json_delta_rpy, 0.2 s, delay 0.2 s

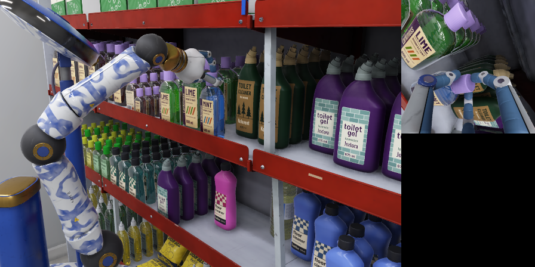R 337 221 566, 49 81 -32, 82 -31 48, 27, tips 0 -25 146, 12 7 143, -22 14 147. Camera 419 -860 696, -10 96 -27, 99 10 -1

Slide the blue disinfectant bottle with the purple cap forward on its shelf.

{"arm": {"position": {"x": -0.9, "y": 0.2, "z": -0.6}, "grip": 0.21, "thumb": {"thumb_x": 0.0, "thumb_y": -4.2, "thumb_z": 1.0}, "index": {"index_x": 3.5, "index_y": 2.3, "index_z": 1.4}, "middle": {"middle_x": -5.4, "middle_y": 5.1, "middle_z": 2.2}}}
